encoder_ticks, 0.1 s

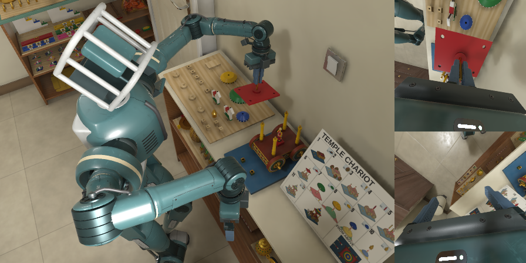R joints -22 135 28 113 -52 74 -143, 392 -276 345, 0 0 -100, 0 100 0, 110. L joints 90 65 -79 92 99 -99 -29, 461 352 275, -5 -15 -99, 84 53 -12, 7. Torso joints 445. Base. Camera 432 -731 1238, -14 64 -76, 99 11 -9
1799,3584,2369,3333,1461,2892,425,110,3068,2782,1153,3092,3179,916,1720,7,445,0,0,2048

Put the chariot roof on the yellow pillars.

1799,3584,2369,3333,1461,2892,425,110,3110,2669,1126,3062,3160,911,1800,0,445,0,0,2048
